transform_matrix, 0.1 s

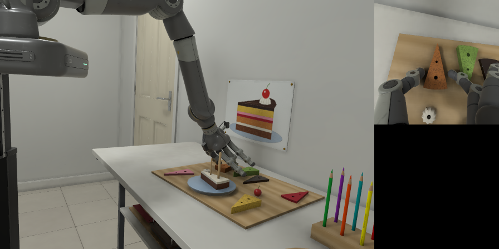R 670 366 39, 46 29 -84, 57 -82 3, 56, tips 0 -41 176, 30 122 159, 0 38 178, -30 122 159. Base. Camera 403 -747 365, 8 99 -15, 100 -8 6
matrix: 0.676 0.573 0.463 0.670 0.496 -0.819 0.289 0.366 0.545 0.034 -0.838 0.039; gripper: 0.056; thumb: 0.000 -0.041 0.176; index: 0.030 0.122 0.159; middle: 0.000 0.038 0.178; ring: -0.030 0.122 0.159
base: 0.000 0.000 0.000

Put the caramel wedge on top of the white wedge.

matrix: 0.675 0.573 0.465 0.669 0.496 -0.819 0.289 0.365 0.546 0.035 -0.837 0.035; gripper: 0.055; index: 0.030 0.125 0.156; middle: 0.000 0.038 0.177; ring: -0.030 0.126 0.156
